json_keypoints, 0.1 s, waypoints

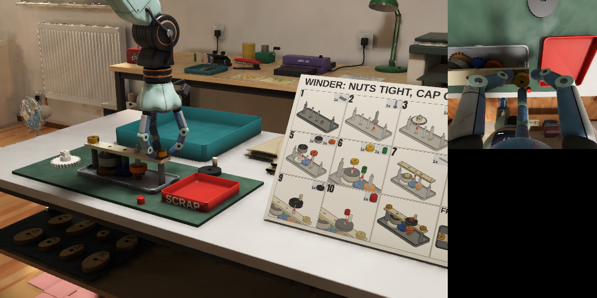R 489 -106 99, 0 1 -100, -53 -85 0, 35, tips 0 -26 146, 22 13 147, -22 12 147. Base. Camera -369 -826 460, 80 52 -31, 54 -84 -1
{"arm": {"points": [489.9, -107.0, 218.6, 504.0, -83.0, 98.7, 474.8, -129.6, 98.6], "thumb": [0.0, -25.5, 146.4], "index": [22.0, 12.9, 146.8], "middle": [-22.4, 12.4, 146.5]}, "base": [0.0, 0.0, 0.000]}

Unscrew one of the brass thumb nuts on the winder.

{"arm": {"points": [489.9, -107.5, 218.5, 505.4, -90.9, 98.5, 473.8, -122.5, 98.4], "thumb": [0.0, -20.5, 146.4], "index": [17.0, 9.9, 146.8], "middle": [-18.4, 10.4, 146.5]}, "base": [0.1, 0.4, 0.000]}
